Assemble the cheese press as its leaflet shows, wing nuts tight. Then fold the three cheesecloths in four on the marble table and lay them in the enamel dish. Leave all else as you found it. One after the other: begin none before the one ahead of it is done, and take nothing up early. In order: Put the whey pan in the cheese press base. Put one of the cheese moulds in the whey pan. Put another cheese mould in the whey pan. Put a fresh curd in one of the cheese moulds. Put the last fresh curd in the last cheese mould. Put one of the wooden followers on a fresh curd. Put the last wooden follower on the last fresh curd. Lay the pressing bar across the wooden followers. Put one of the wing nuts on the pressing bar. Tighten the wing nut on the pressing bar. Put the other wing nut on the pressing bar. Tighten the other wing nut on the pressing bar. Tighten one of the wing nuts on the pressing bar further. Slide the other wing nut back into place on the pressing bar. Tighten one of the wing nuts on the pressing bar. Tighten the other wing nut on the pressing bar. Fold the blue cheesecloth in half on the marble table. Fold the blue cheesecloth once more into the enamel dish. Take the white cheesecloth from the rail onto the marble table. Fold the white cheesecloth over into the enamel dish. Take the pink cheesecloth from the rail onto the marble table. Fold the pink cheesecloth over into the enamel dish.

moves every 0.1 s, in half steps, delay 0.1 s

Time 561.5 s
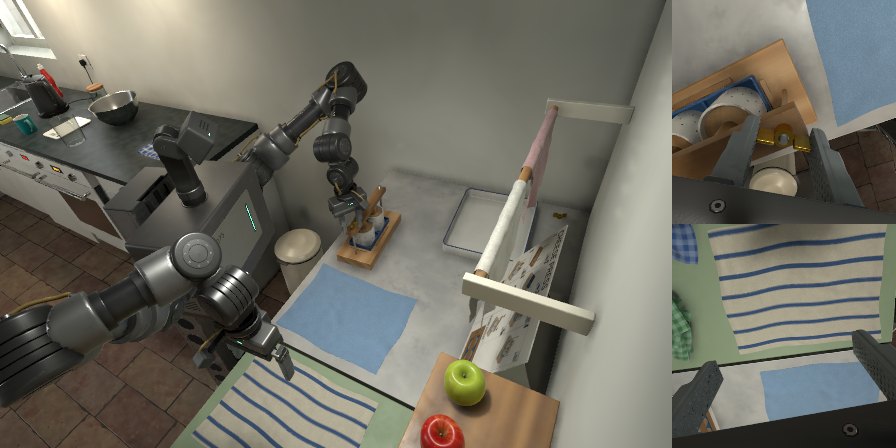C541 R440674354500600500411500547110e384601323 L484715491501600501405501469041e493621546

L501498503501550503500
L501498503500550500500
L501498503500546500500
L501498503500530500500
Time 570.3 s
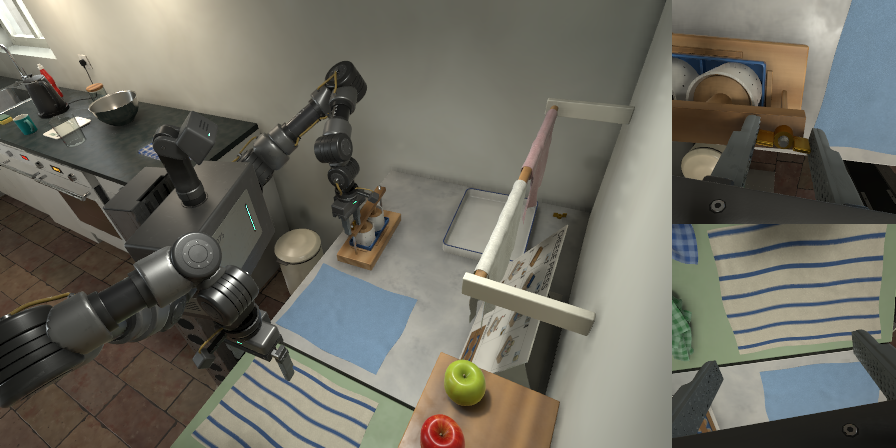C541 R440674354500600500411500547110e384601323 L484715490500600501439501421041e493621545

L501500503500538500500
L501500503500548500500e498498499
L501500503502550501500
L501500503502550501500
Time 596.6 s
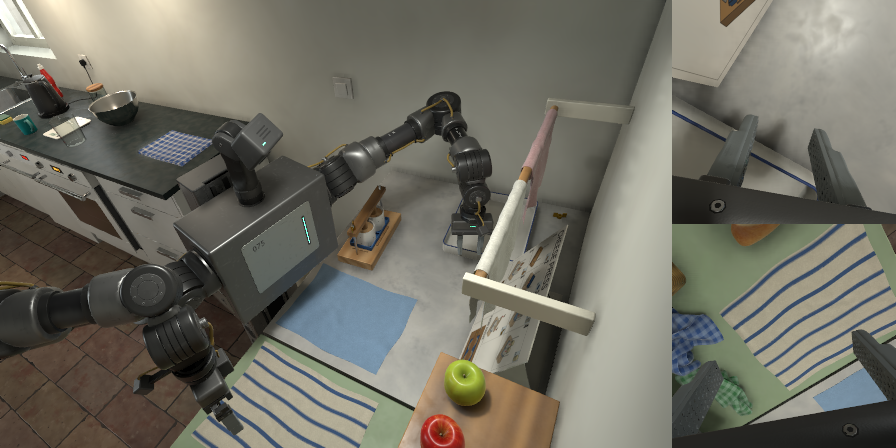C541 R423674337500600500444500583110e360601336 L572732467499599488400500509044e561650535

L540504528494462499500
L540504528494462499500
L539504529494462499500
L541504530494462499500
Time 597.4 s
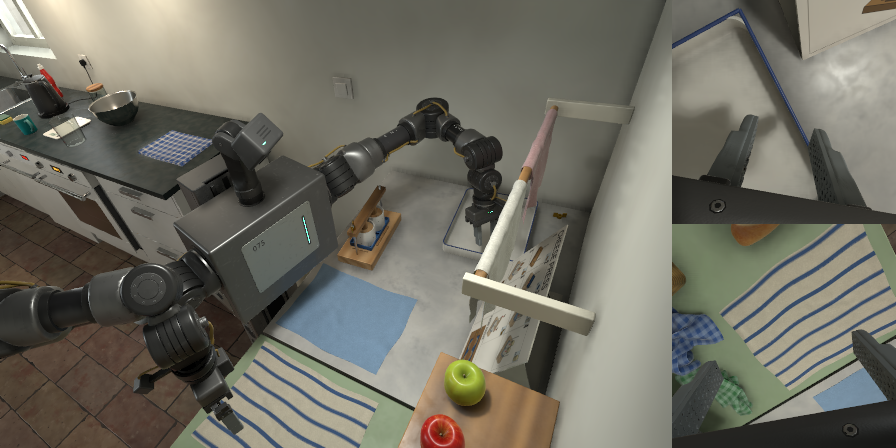C541 R423674337500600500444500583110e360601336 L588733478508598481408499460044e556658545

L541504530494462495500
L542504531494460495500
L541504530496462495500
L542504531496462495500
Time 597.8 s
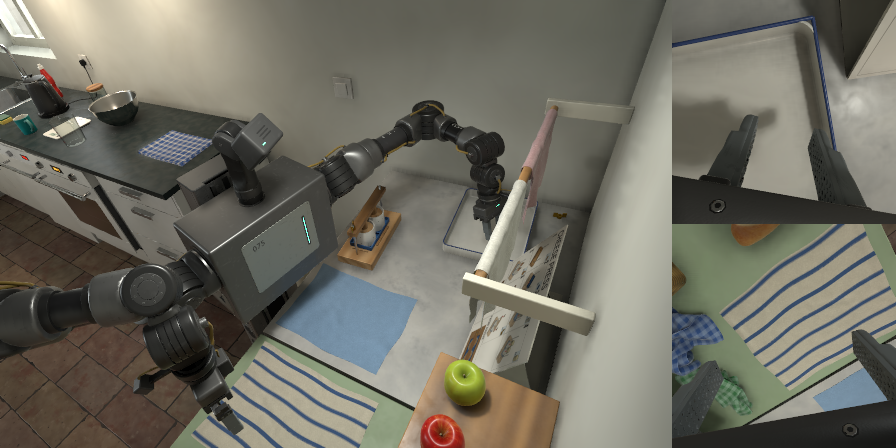C541 R423674337500600500444500583110e360601336 L597734485517596480424500435044e553662550

L542504531497464494500
L547502531497464494500
L551500532497468494500
L557500530497472494497
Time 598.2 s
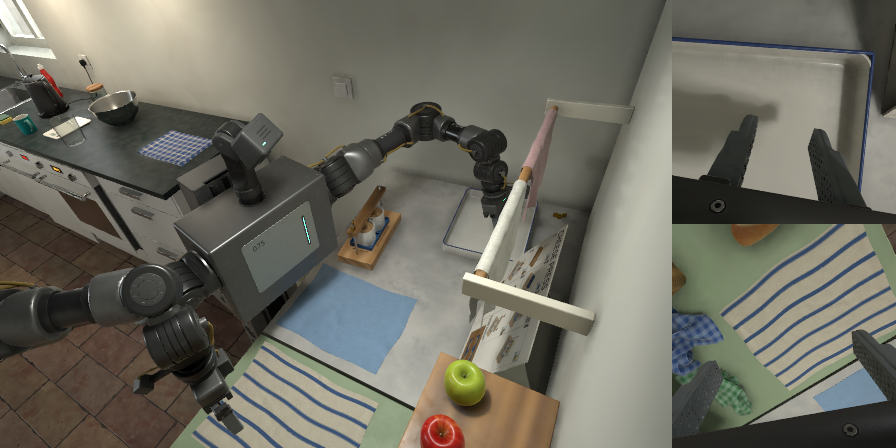C541 R423674337500600500444500583110e360601336 L606735491525595482443500418044e552663551

L561500530497476494500
L566500528497478492496
L568500529497480492500
L568500529497480492500
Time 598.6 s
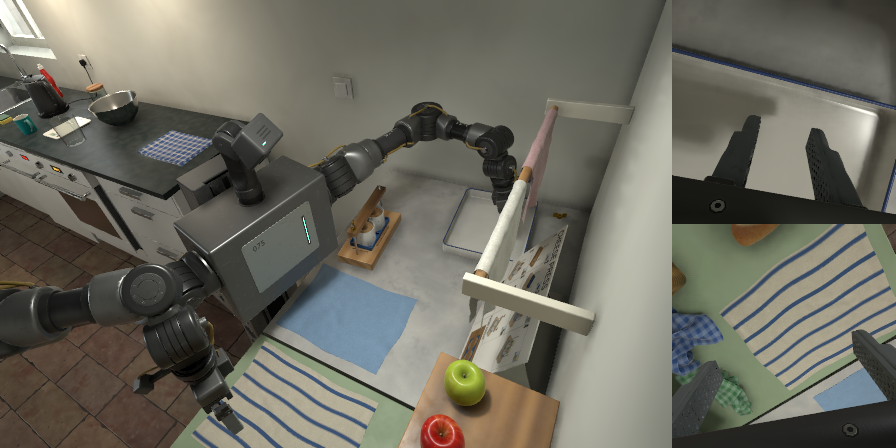C541 R423674337500600500444500583110e360601336 L619735497532594485458500409040e554662549

L570498530497480492500
L569498532497480492497
L569498532497480492500
L567498531498480490500
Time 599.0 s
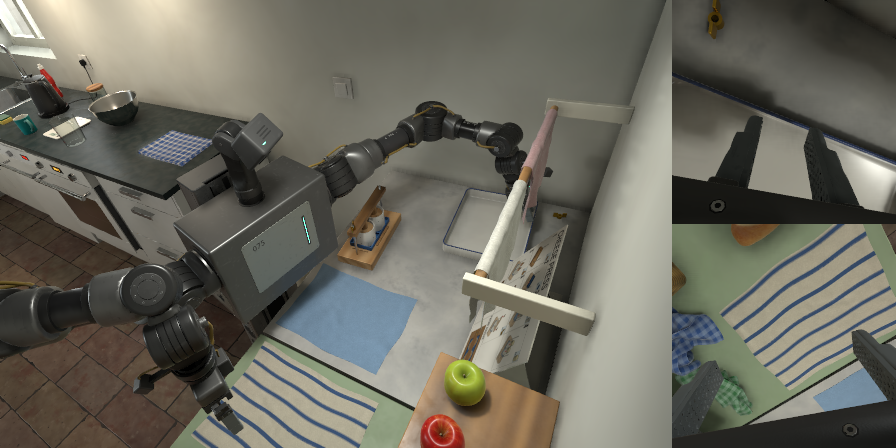C541 R423674337500600500444500583110e360601336 L633735503538592488470499404037e557661545

L567498531500480491500
L567498531500480491497
L568500529499482493500
L568500529500482491500
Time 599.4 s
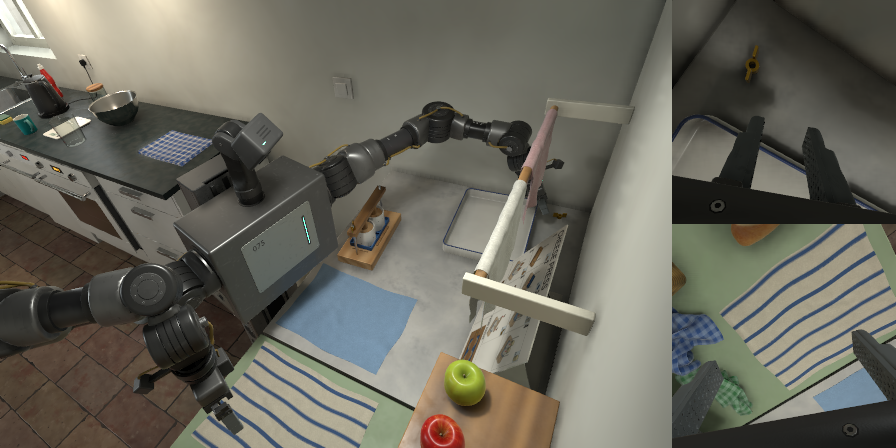C541 R423674337500600500444500583110e360601336 L644734509543590492482500402034e560660540

L562498528500482491500
L552498525499484493500
L538498518498488495500
L526500511500492496500
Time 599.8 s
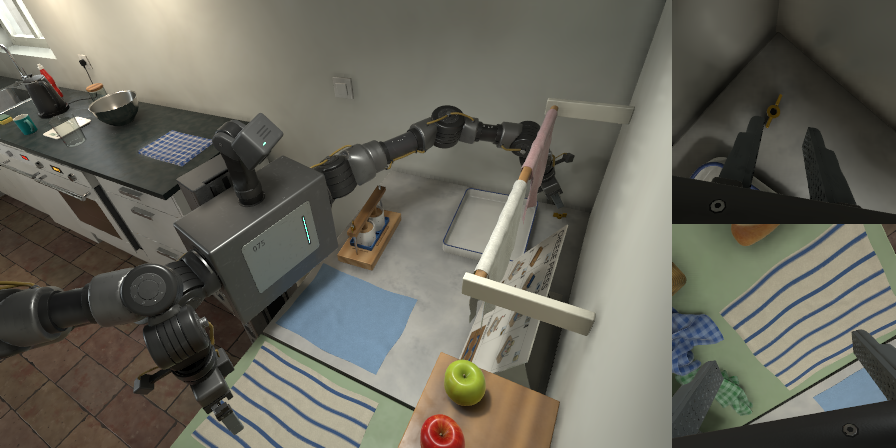C541 R423674337500600500444500583110e360601336 L658734515549587497495500400034e565660529

hold
L504500502
hold
hold
hold
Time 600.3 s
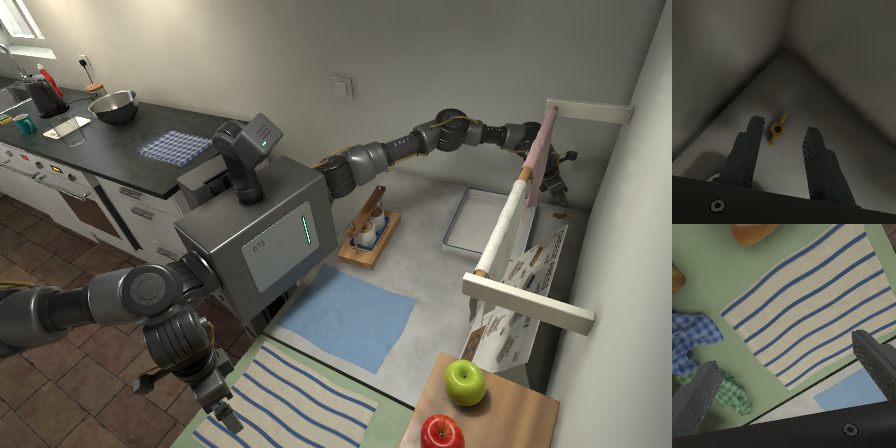C541 R423674337500600500444500583110e360601336 L660734516550586499498500400034e566660527

L500504500
L502510501
L506522501
L509530500
L510540498
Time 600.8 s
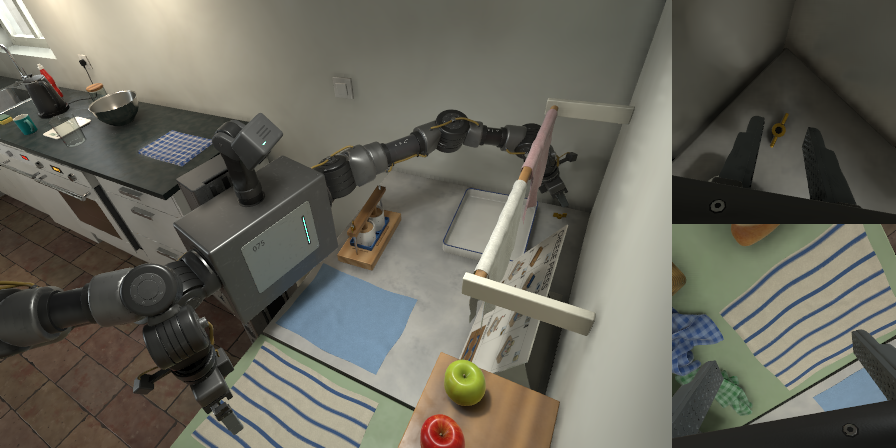C541 R423674337500600500444500583110e360601336 L661737516550587499498500400034e567662525

L510542498
L509540500
L507536499
L504530500
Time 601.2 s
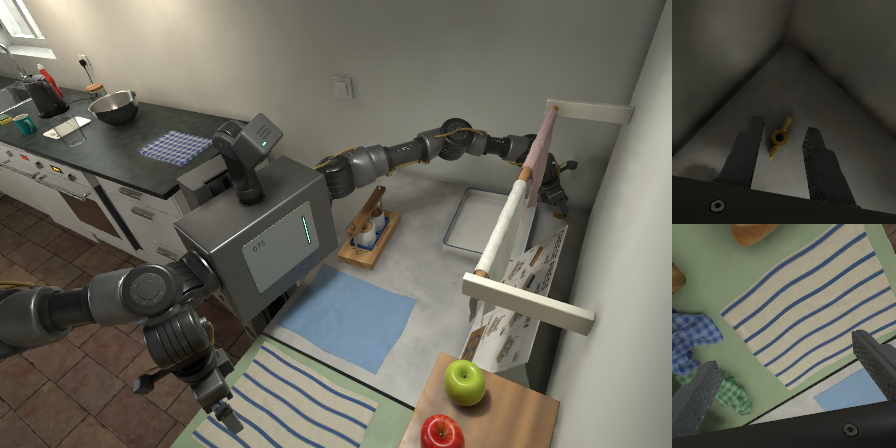C541 R423674337500600500444500583110e360601336 L663745516550587499498500400034e568668520

L500526500500500500500
L500520500
L500518500
L500512500
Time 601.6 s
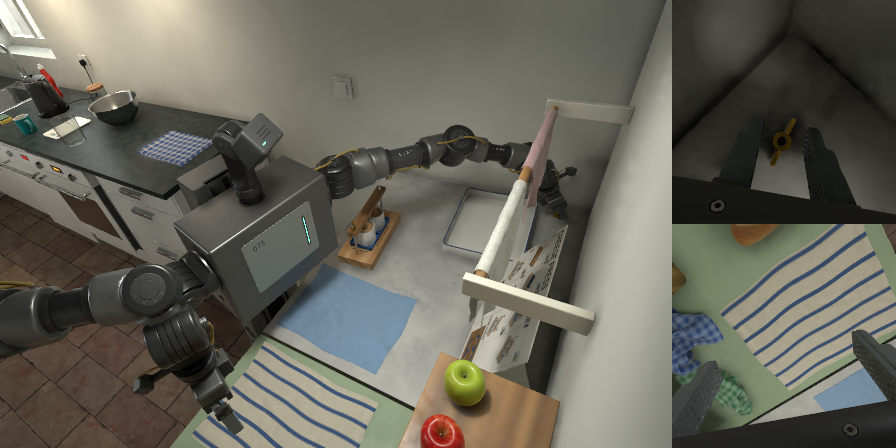C541 R423674337500600500444500583110e360601336 L663751516550587499498500400034e569671518

L499508502
hold
hold
hold
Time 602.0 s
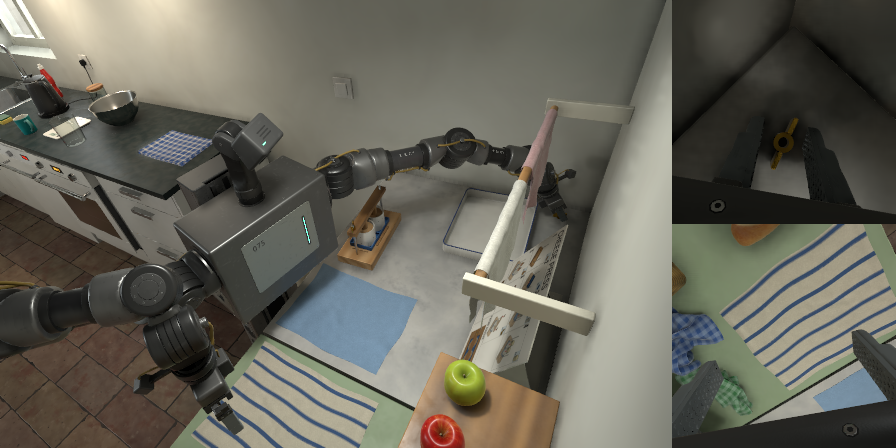C541 R423674337500600500444500583110e360601336 L663752516550587499498500400034e569671518

hold
hold
L501500498
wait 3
L500500500500500500490
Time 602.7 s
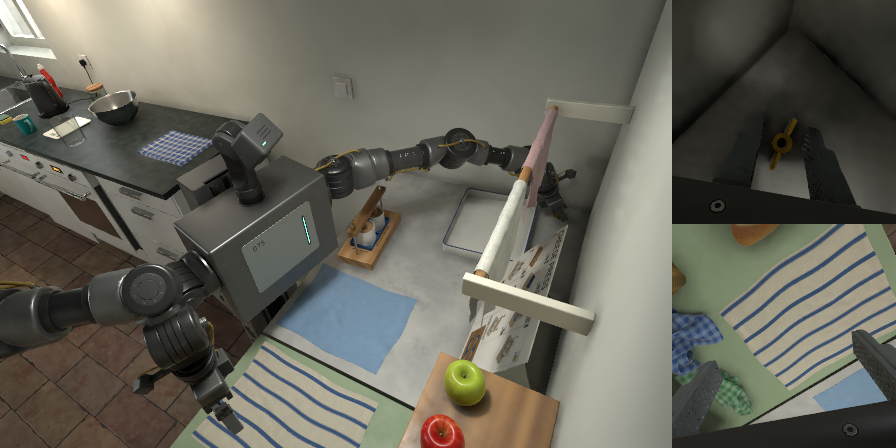C541 R423674337500600500444500583110e360601336 L664752516550587499498500400034e569672518

hold
hold
hold
L498498499500500500494
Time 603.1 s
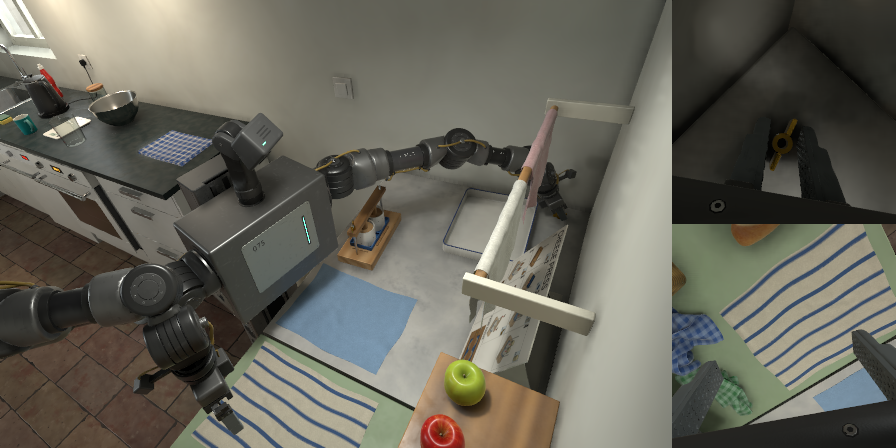C541 R423674337500600500444500583110e360601336 L664752516550587499498500400024e569672518

hold
hold
hold
L500500500500500500492
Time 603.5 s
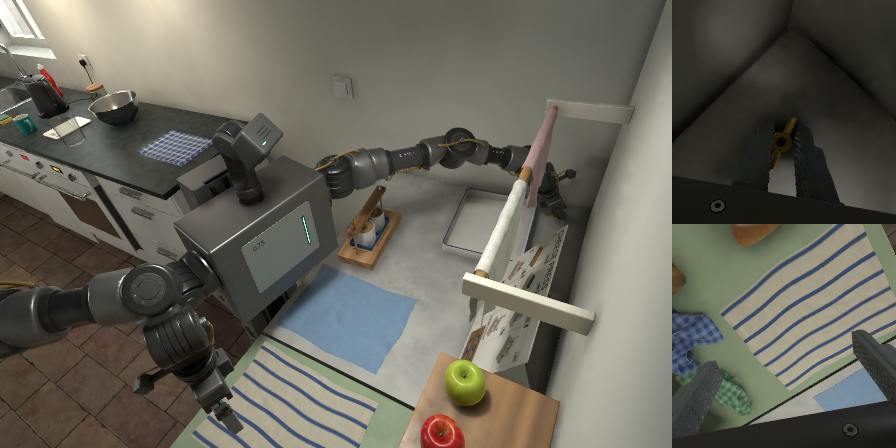C541 R423674337500600500444500583110e360601336 L663752516550587499498500400018e569671518

hold
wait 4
L500494500
L500486500
L499472502
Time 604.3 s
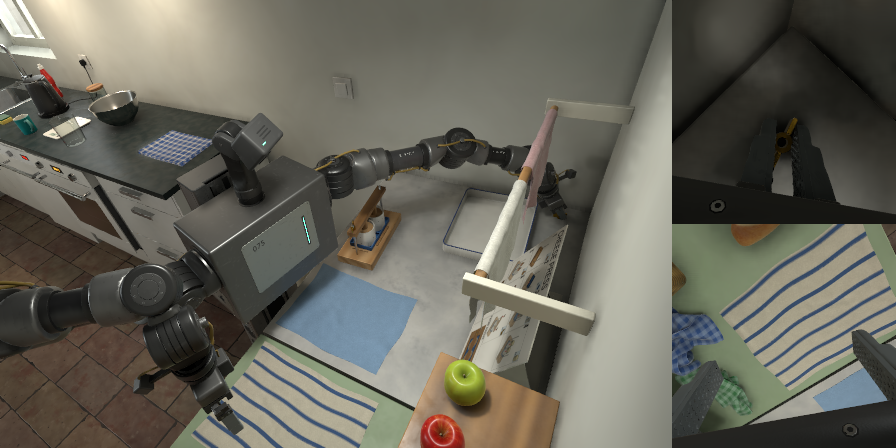C541 R423674337500600500444500583110e360601336 L663751516550587499498500400014e569671519

L499462502
L497452501
L491448500
L475452496
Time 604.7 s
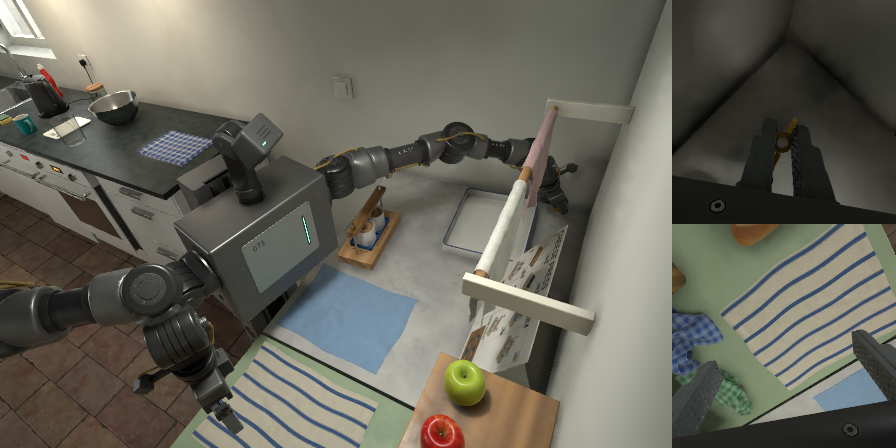C541 R423674337500600500444500583110e360601336 L663744516550587499498500400014e568665522

L455462495
L433472490
L419480487
L411484485
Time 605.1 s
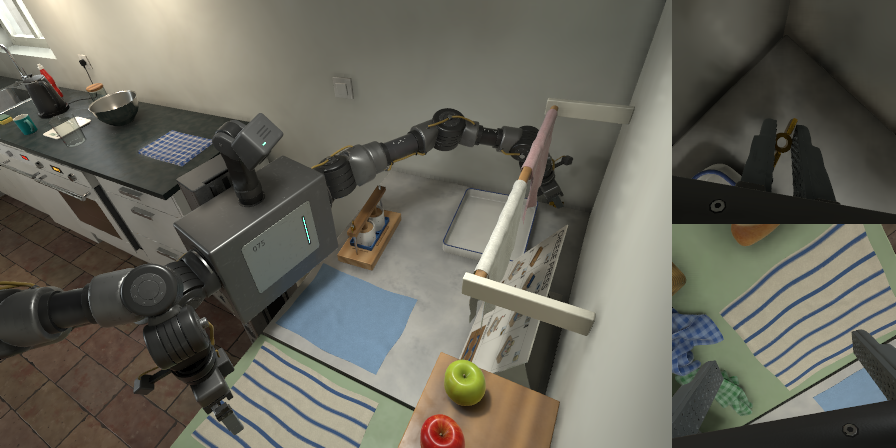C541 R423674337500600500444500583110e360601336 L653736515550586499498500400014e561661538

L407488483
L407488483499502502500
L407486483499506502500
L407484483499512502500
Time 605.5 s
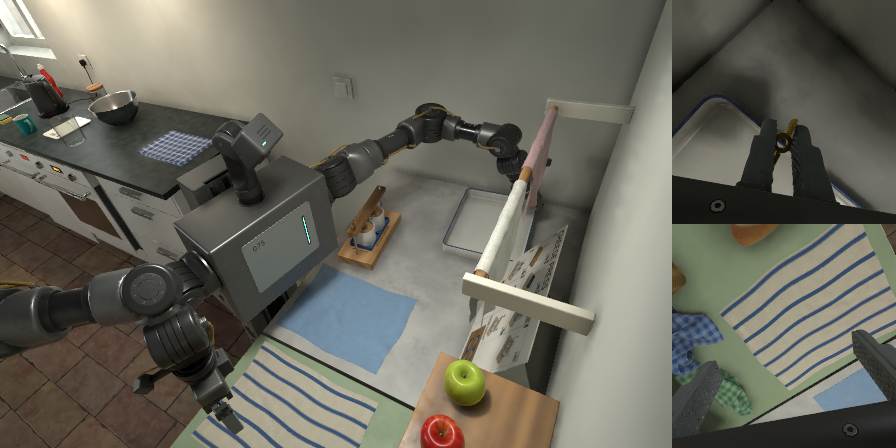C541 R423674337500600500444500583110e360601336 L637734512551586499497500400014e554664549

L407482483499518502500
L408478481501524503500
L407476478501528503500
L407476478499532502500
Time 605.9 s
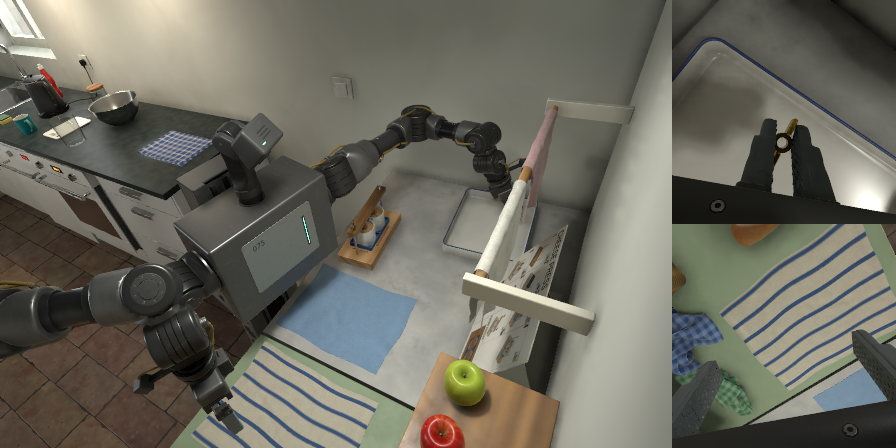C541 R423674337500600500444500583110e360601336 L617729508550586492484500401014e543669561

L407476478499532502500e457510538
L407476478499532502500e459498535
L407476478501532503500e459488535
L415478480499530502500e463482528
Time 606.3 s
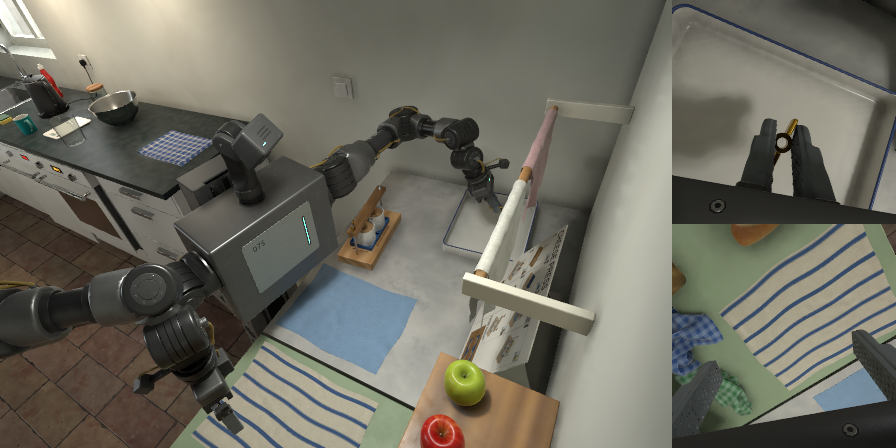C541 R423674337500600500444500583110e360601336 L598724503547586481463500407014e534670568

L427480484499526502500e467476523
L446488487501520503500e478482516
L466490491499514502500e486486509
hold
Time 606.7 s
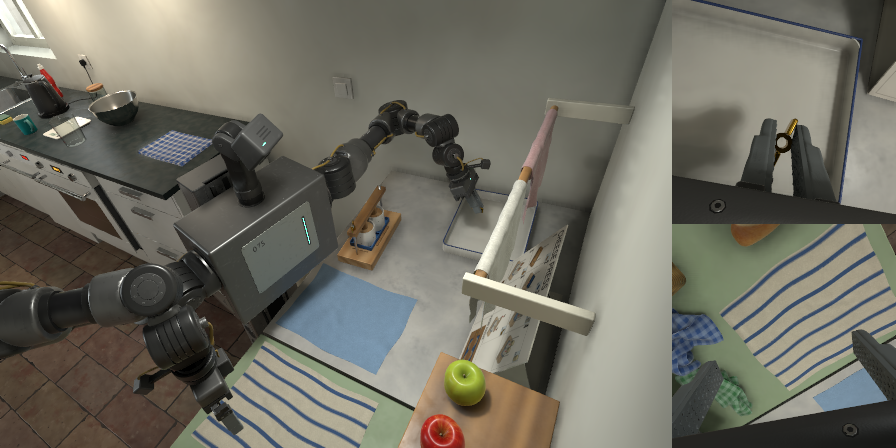C541 R423674337500600500444500583110e360601336 L585720501543586474448501414014e529667572

L494500499
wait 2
L500500500
L501500498
L502500496
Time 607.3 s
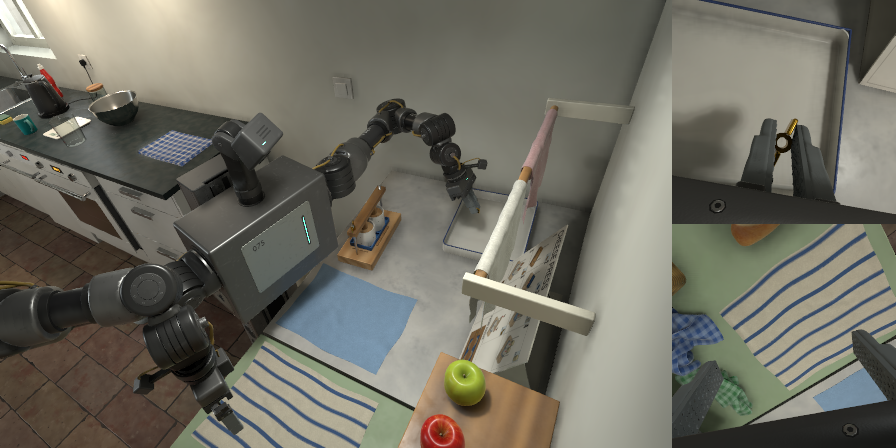C541 R423674337500600500444500583110e360601336 L584720500542587473447500415014e529666572

R502500501 B500500502
R503500499 L500500496 B500500503
R504500500500498500500 L500500496 B499500505
R504500500 L502500492500502500500 B499500506
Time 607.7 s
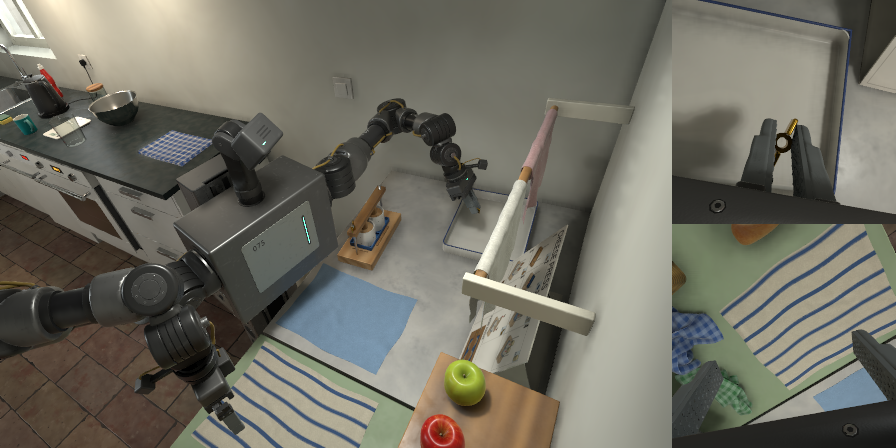C541 R424674337500600500444500583110e361601335 L584720500542587473447500415014e529666572

R506500501 L504500493 B499500507
L505500487500502500500 B499500508
R504500500 L505500482500502500500 B499500509
R504500500500498500500 L507498479500504500500 B499500510
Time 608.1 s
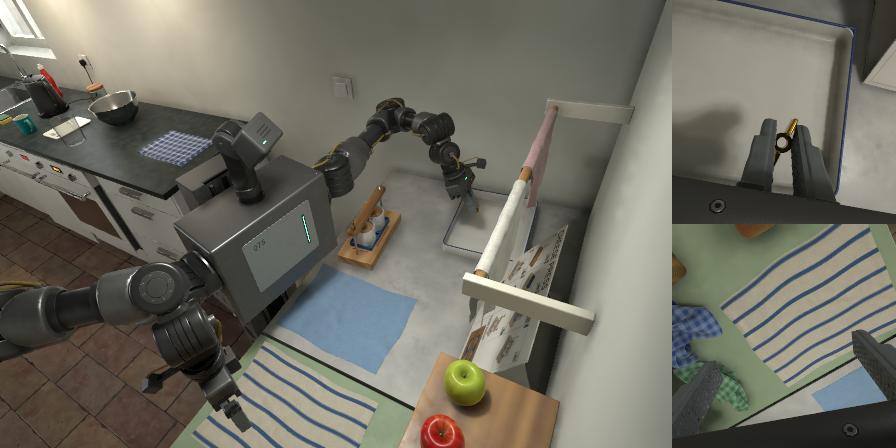C541 R427674337500600500442500581110e364601334 L584720502542587474448500415014e528666574

R504500500 L507498479500504500500 B499500511
R504500500 L509500475500504500500 B499500512
R504500500 L508500472500504500500 B499500513
R504500500 L510500469500506500500 B498500514
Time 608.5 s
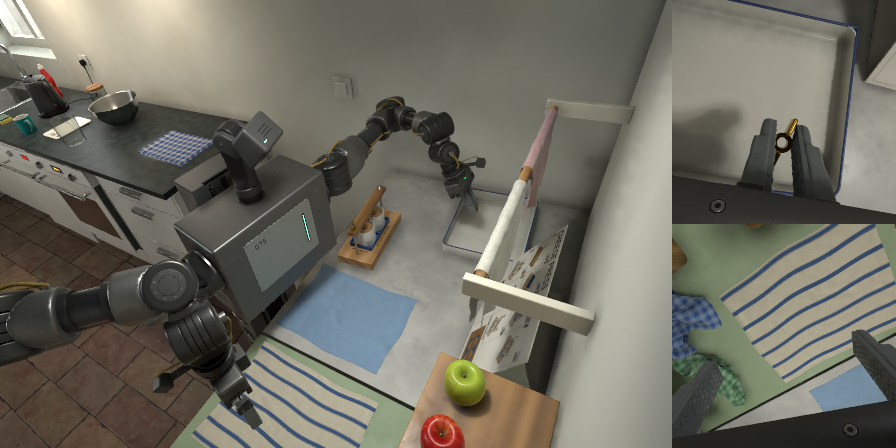C541 R432674338500600500438500579110e369600333 L583720503542587474448500414014e529665575

R504500500500498500500 L511498467500506500500 B498500515
L511498465500506500500 B498500516
R502500501 L511498463500506500500 B498500517
R504500500 L513500459500506500500 B498500518
